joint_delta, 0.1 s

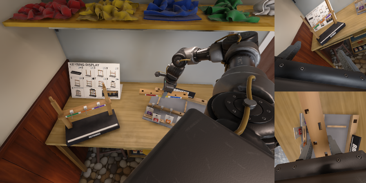R joints 82 80 -112 90 -49 1 -118, 412 -606 189, 18 7 -98, 61 -79 5, 43. L joints -27 34 -24 139 -5 -26 150, 342 137 268, 75 -59 -30, -59 -40 -70, 110. Torso joints 929. Base. Head -45 46. Camera 107 -58 827, 49 -49 -72, -71 -71 0

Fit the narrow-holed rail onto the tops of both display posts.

R539483538605431447550480 L500501500500500500500500 B500500500 E500500
